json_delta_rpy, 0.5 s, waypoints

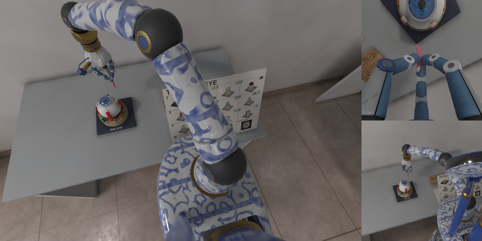R 541 306 207, -2 1 -100, 92 39 -2, 7, tips 0 -13 147, 7 4 146, -13 6 149. Base. Head -15 64. Camera 0 135 761, 42 -11 -90, -26 -97 0

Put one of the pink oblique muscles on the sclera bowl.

{"arm": {"position": {"x": -15.8, "y": 95.5, "z": -33.8}, "rotation": {"roll": 0.4, "pitch": -0.8, "yaw": -37.6}, "grip": 0.03, "thumb": {"thumb_x": 0.0, "thumb_y": 1.9, "thumb_z": 0.0}, "index": {"index_x": -0.3, "index_y": -0.1, "index_z": -0.2}, "middle": {"middle_x": 2.1, "middle_y": -2.3, "middle_z": -1.0}}, "base": {"forward": -0.2, "left": 0.0, "turn_left": 0.0}, "head": {"pan": 0.0, "tilt": -0.1}}
